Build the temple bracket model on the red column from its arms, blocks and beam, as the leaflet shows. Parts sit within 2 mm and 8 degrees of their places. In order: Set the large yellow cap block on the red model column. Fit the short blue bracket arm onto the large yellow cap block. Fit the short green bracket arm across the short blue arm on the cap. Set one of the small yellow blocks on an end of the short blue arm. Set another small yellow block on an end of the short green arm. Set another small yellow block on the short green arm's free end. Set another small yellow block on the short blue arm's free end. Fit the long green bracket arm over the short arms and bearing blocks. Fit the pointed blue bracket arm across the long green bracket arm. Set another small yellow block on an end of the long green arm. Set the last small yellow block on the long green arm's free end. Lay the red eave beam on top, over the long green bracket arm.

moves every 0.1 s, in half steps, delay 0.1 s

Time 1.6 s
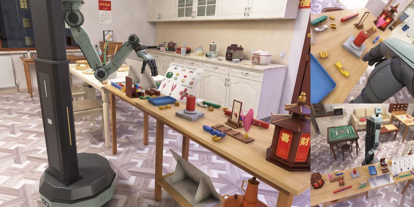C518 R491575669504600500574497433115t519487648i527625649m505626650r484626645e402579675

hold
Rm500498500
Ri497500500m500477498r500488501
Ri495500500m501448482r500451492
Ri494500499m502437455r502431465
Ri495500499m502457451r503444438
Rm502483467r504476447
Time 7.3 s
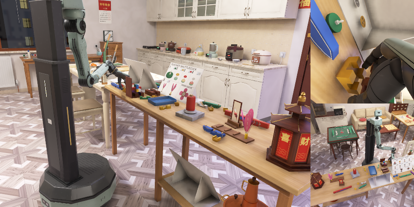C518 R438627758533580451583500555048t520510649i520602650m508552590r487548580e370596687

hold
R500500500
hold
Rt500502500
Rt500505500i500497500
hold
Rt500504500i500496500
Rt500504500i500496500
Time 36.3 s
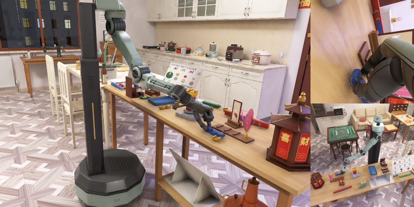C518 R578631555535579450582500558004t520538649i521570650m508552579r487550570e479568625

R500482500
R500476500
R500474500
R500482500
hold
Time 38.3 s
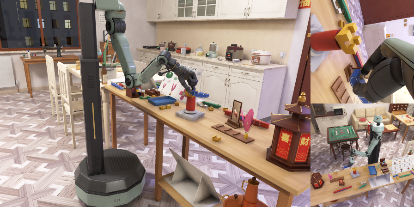C518 R558585592541578453575501566004t520538649i521570650m508552579r487550570e464587645

R489482613502492499500
R491492598
R494500578501496502500
R497512551
R498518525
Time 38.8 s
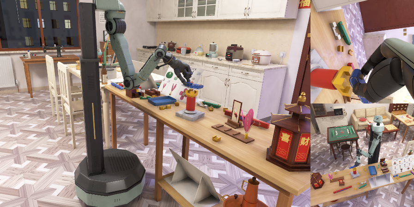C518 R554581619543578455571501570004t520538649i521570650m508552579r487550570e460592658

R500512508
hold
hold
hold
R500502500502500499500
R500506500502502499500
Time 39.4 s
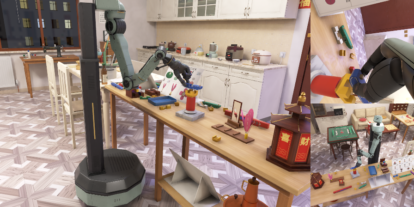C518 R554583623543578455571501571004t520538649i521570650m508552579r487550570e458593660

R500508500
R501508502
R501508502
R500508500
R500510500
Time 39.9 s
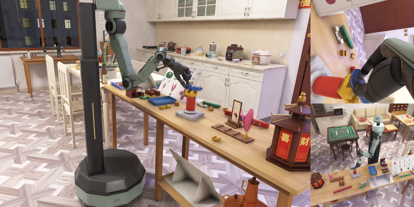C518 R554586623543579456571500570004t520538649i521570650m508552579r487550570e457593661

R500510500
R500510500
R500510500
R500510500500498500500
R498510501
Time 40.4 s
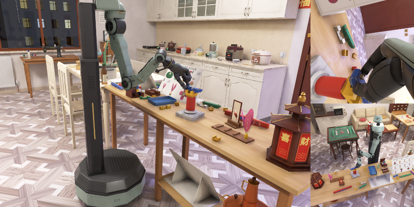C518 R554588623543579456571500570004t520538649i521570650m508552579r487550570e456594662

R498508501
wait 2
Rt502514496i502485495
Rt501500500i500499500
Rt500499500i500501500
hold
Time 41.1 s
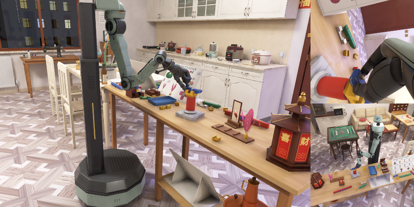C518 R554590623544579456571500571006t520537649i521571651m508552579r487550570e455594662

Rt500500499
Rt500499500i500501500
Rt500496500i499505500m500500501
Rt500492500i499511499m500501504r500499505
Ri499510499m500501505r500499507
Rt500497500m500501505r500499507
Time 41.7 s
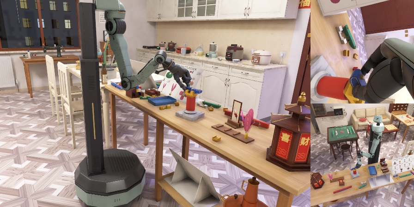C518 R554590623543579456571500571015t520531649i521577650m508552581r487549571e455594662

Rt500501500m500501504r500500504
Rm500500503r500500503
R502490499i500499500m500500503
R502474499
R517464510m499500502
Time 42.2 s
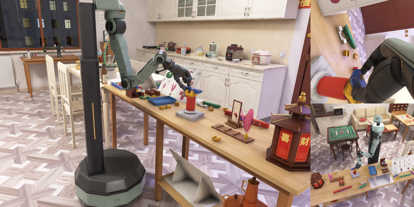C518 R554589623544579456571500571020t520529649i520584650m508553587r487548579e455594662

R546466525
R574476538
R594486550500498500500
R602498556
R602512558
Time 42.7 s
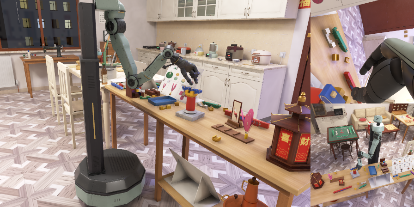C518 R569582630543579456571501571020t520529649i520583650m508553589r487548580e468589660

R598530559501498498500
R593548556
R587562554
R580572551499498498500
R575576550499496498500
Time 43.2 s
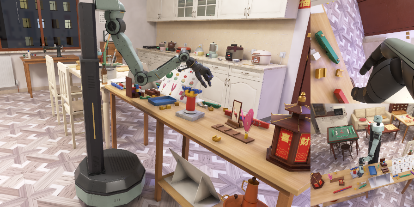C518 R596592645543579457570500571020t520529649i520583650m508553589r487548580e480584665

R571580547
R563574541
R550562534
R538546525
R524532519501498498500
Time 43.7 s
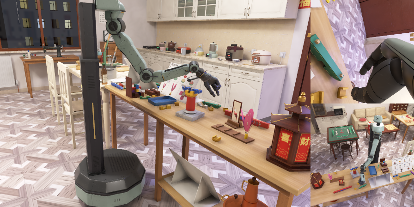C518 R615611657543579457569501572020t520529649i520583650m507553589r487548580e488580670

R513518509
R505510503
hold
hold
hold
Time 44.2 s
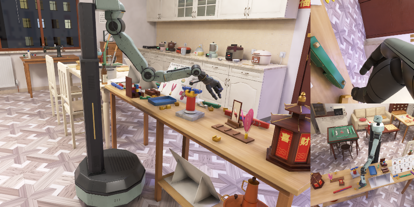C518 R618616660545579458569500573020t520529649i520583650m507553589r487548580e491579671

R496514499
R494530502
R492546502
R494552502
R496548501498500499500
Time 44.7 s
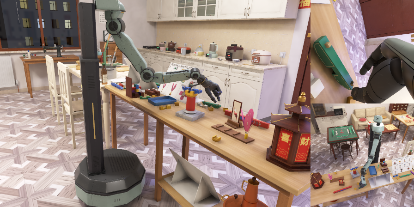C518 R617624660544579458569500573020t520529649i520583650m507553589r487548580e489580671

R498534501
R498522501
R500514500
hold
hold
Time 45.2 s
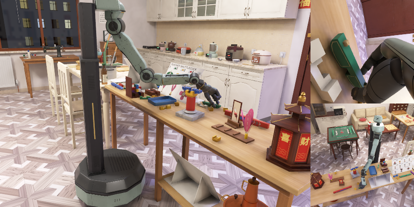C518 R617631660545578457569500573020t520529649i520583650m507553589r487548580e488580671

hold
Rt500503500i500497500
Rt500504500i500496500
Rt499504500i500496500
Rt499504500i500495500
Rt500504500i500495500
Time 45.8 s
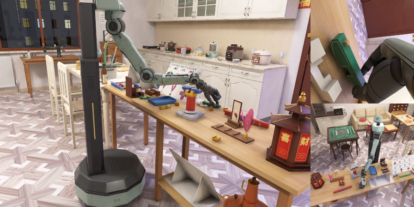C518 R617631660545578457569500573014t519533649i521579650m507553589r487548580e488580671

Rt500504500i500495500
Rt500504500i500495500
Rt500504500i501495500
Rt500500499i500498500
Rt501510497i502489496m500499499r500500498
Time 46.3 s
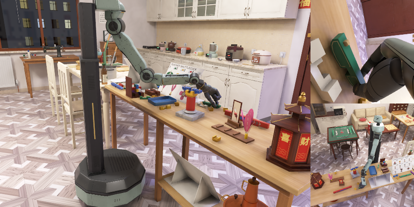C518 R617631660545578457569500573007t519538649i521574651m507553589r487548580e488580671

R500502500t502520493i503480492m501500496r500500496
Rt503527490i505474489
Ri504476490m500500496r500500496
Ri503476490m500500496r500500497
Rm500500496r500500497
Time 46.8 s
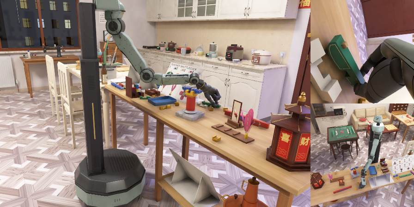C518 R617631660545578457569500573004t518539648i521571649m508553584r487549575e488580671

Rm500500496r500500497
hold
Rt507526491m500500498r500501498
hold
Rt508525491
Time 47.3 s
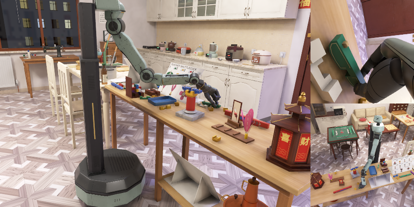C518 R617631660545578457569500573004t519539648i521571649m508553579r487549571e488580671

hold
Rt505526491
Rt504526491
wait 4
R500492500
R500482500
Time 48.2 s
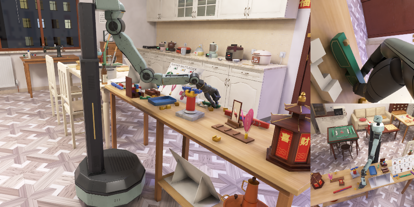C518 R617631660545578457569500573004t521539648i521571649m508553579r487550570e488580671

R500474500
R500472500
R500482500
hold
hold
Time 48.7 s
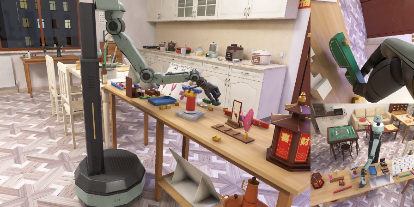C518 R617625660545578457569500573004t521539648i521571649m508553579r487550570e488580671

R497484497
R490464492500504500500
R476448481500516500500
R461438471501528502500
R452428461501540502500
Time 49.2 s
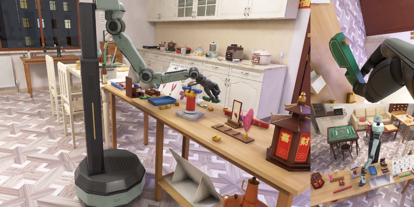C518 R614619658543578455572500569004t521539648i521571649m508553579r487550570e486582671

R447422456500550500500
R449422458500554500500
R452426459501554502500
R453430457499554502500
R455434456499556502500
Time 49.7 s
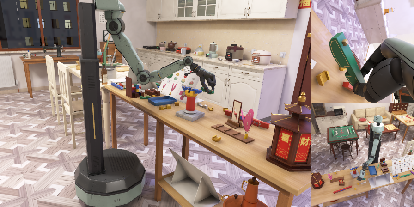C518 R599599646520579442595499532004t521539648i521571649m508553579r487550570e482584674

R453440455499556502500
R450442453499556502500
R447450448501556502500
R443458443501554502500
R435472436499554502500
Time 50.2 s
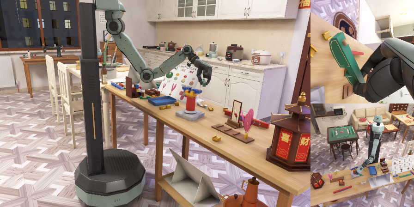C518 R584583633489580441598500481004t521539648i521571649m508553579r487550570e488581675

R432480429499554502500
R426492424499552502500
R426502423499548502500
R434510433501534502500
R449514447501522502500
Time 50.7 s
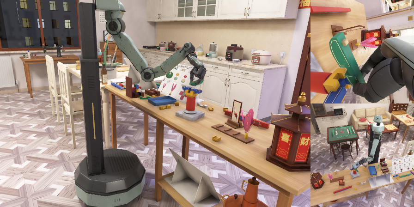C518 R564579615462580453578500437004t521539648i521571649m508553579r487550570e490579669

R467518468
R483520484
R495514495
hold
hold
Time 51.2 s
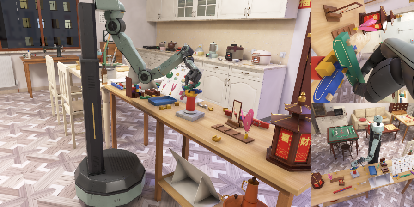C518 R555583607457580457572501430004t521539648i521571649m508553579r487550570e486581666

R500502500t500512497i502491497m500499509r500499508
Rt501524492i504479492m500499506r500499505
Rt503535486i506468485m500501500r499501500
Rm500500496r500500497
Rm500500496r500500497
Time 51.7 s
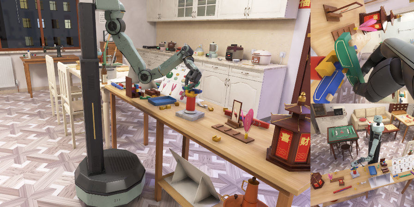C518 R555583607457580457572501430003t520540648i522572650m508553584r487549575e486581666

Rm500500496r500501497
Rt506533487r500501497
hold
hold
Rt505533486
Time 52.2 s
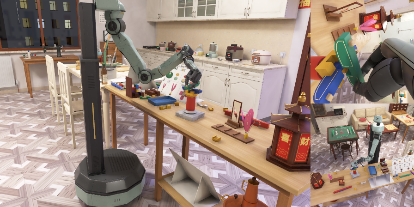C518 R555583607457580457572501430003t520540648i522572650m508553578r487550570e486581666

hold
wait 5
R501500502497502503500
R501498504493502506500
R501496504489502507500
R499498504489502507500
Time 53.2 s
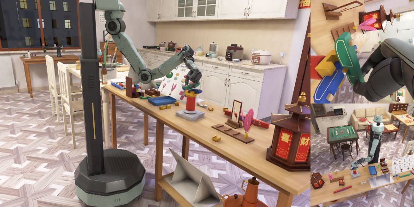C518 R555583607455578456571501430003t520540648i522572650m508553578r487550570e486581667

R499502502491500506500
R499504502493500504500
R499506502495500503500
R500506500
hold
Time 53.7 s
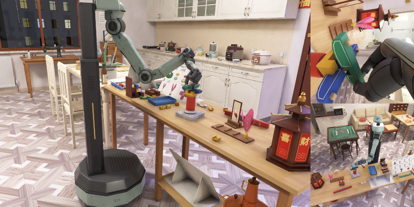C518 R555583608451572450570499429003t520540648i522572650m508553578r487550570e486582669

R500500500
hold
hold
R500500500503502495500
R498502499506502490500
R498504499506500492500
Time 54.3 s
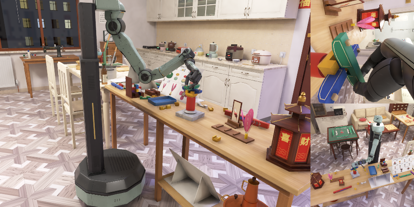C518 R555584608452573451570499429003t520540648i522572650m508553578r487550570e486582669

hold
R500504500
R501508502
R500510500
R498510501
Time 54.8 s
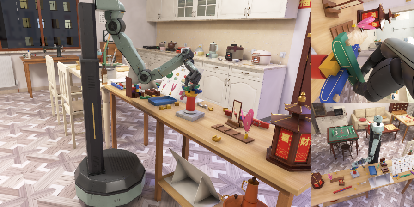C518 R555585607454575453570498429003t520540648i522572650m508553578r487550570e485582668

R498510501
R500510500499500498500
R500510500
R500510500
R500508500
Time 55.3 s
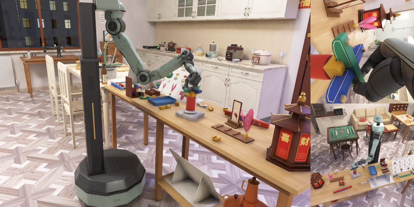C518 R555588607455576453570497429003t520540648i522572650m508553578r487550570e483583669

hold
hold
hold
Rt503517495i503483494
Rt499500500i500499500
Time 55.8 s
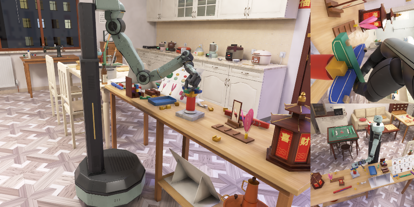C518 R555589607455576453570497429003t520540648i522572650m508553578r487550570e483584669

Rt500499500i499500500
Ri499500500
Rt500500499i500500499
Ri500501500
Rt501496500i500505500m500500501r500500501
Rt500491500i498510499m500499505r500499505
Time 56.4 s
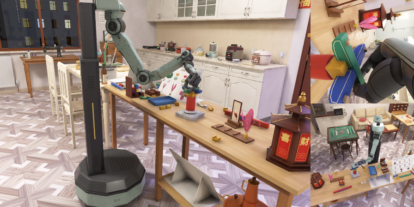C518 R555589607455576453570497429008t520537648i522575650m508553578r487550570e483584669

Rt500488501i498511500m500500506r500499507
Rt499489500i498510500m500500507r500499507
Rm499500506
Rt500497500i500502500m499500503r500500503
Rm500500502
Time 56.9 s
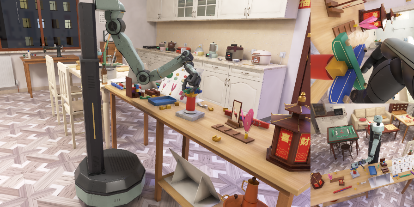C518 R555589607455576453570497429028t519523648i519589650m508552588r487548578e483584669

hold
R500492500
R500476500
R511462511500496500500
R530458534502492499500
R548462556502484499500
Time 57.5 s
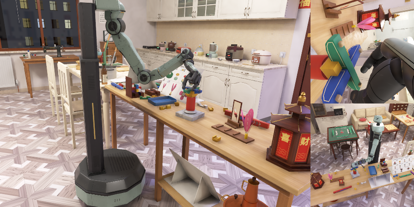C518 R556585608456576452571497429029t519522649i520589650m508552589r487549580e485582669

R562468570502474499500
R569474579504468499500
R571478578505464497500
R572490576507460496500
R573508574508456498500
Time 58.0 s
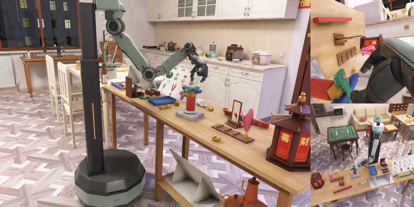C518 R573576627469578445586498449029t520522649i520589650m508552589r487549580e492578675

R571536564508454498500
R565562549508454498500
R556584531508456498500
R546596517508456498500
R537604507508458498500
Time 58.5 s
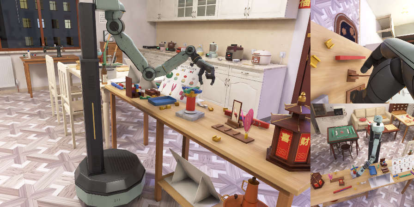C518 R593588642493581442599500488029t520522649i520589650m508552589r487549580e491579677

R532604502508462498500
R525596500506468498500
R520578499506476498500
R516560498504482499500
R512542497502488499500
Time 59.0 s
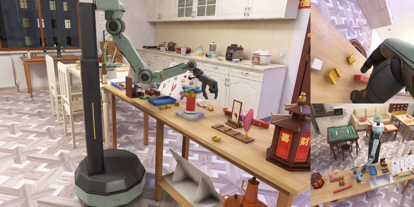C518 R603613644510584447598500520029t520523649i520589650m508552589r487549580e485583673

R505526497502494499500
hold
hold
R498500501
hold
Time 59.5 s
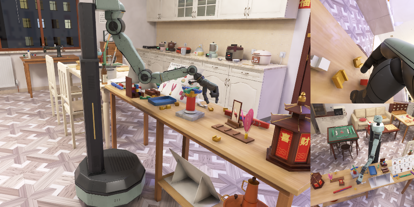C518 R604619643513585449597500525029t520523649i520589650m508552589r487549580e485583672

R499506502
R498518507
R496532509
R496540507
R497542505
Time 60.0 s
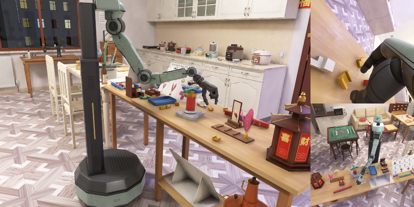C518 R604623645513585449597500525029t520523649i520589650m508552589r487549580e483584673

R499536502
R499526502
R498516501
R500510500
R500504500
